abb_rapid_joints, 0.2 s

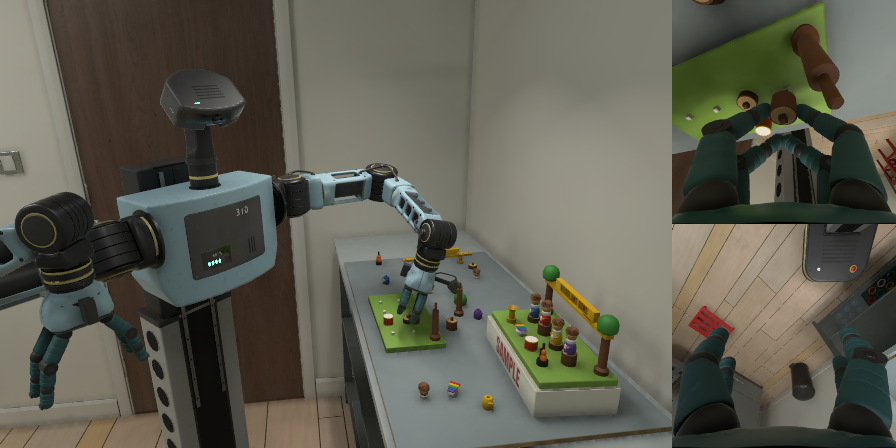R joints 118 101 -86 134 -71 116 127, 280 -370 270, 0 0 -100, 0 100 0, 112, tips 19 -66 131, 19 66 131, -19 66 131, -19 -66 131. L joints 92 75 -104 109 -78 88 -32, 370 321 84, -28 -13 -95, 44 -90 -1, 22, tips 18 18 131, 19 -20 131, -19 -7 127, -19 5 127. Torso joints 674. Base. Camera 925 -560 652, -63 71 -30, 76 65 -5
T_ROB_R: MoveAbsJ [117.7,101.4,-86.3,134.2,-71.2,115.6,126.9], vmax, fine, tool0;
T_ROB_R: g_MoveTo 111.7;
T_ROB_R: Set_thumb [18.6,-65.9,131.1];
T_ROB_R: Set_index [18.6,65.8,131.2];
T_ROB_R: Set_middle [-18.6,65.8,131.2];
T_ROB_R: Set_ring [-18.6,-65.8,131.2];
T_ROB_L: MoveAbsJ [91.6,74.9,-103.9,108.6,-78.0,87.6,-31.5], vmax, fine, tool0;
T_ROB_L: g_MoveTo 21.9;
T_ROB_L: Set_thumb [18.0,18.4,130.5];
T_ROB_L: Set_index [18.6,-19.7,131.2];
T_ROB_L: Set_middle [-18.6,-6.6,126.9];
T_ROB_L: Set_ring [-18.6,5.0,126.8];
Set_torso [673.8];
Set_base [0.0,0.0,0.0];

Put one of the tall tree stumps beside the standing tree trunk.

T_ROB_R: MoveAbsJ [117.7,101.5,-86.2,134.2,-71.2,115.6,126.9], vmax, fine, tool0;
T_ROB_R: Set_thumb [18.6,-65.8,131.2];
T_ROB_R: Set_index [18.6,65.7,131.2];
T_ROB_R: Set_middle [-18.6,65.7,131.2];
T_ROB_R: Set_ring [-18.6,-65.7,131.2];
T_ROB_L: MoveAbsJ [89.6,73.9,-104.6,108.3,-79.3,85.4,-32.9], vmax, fine, tool0;
T_ROB_L: g_MoveTo 7.4;
T_ROB_L: Set_thumb [18.1,4.4,125.5];
T_ROB_L: Set_index [18.6,3.8,121.2];
T_ROB_L: Set_middle [-18.6,1.6,122.9];
T_ROB_L: Set_ring [-18.6,-3.5,122.7];
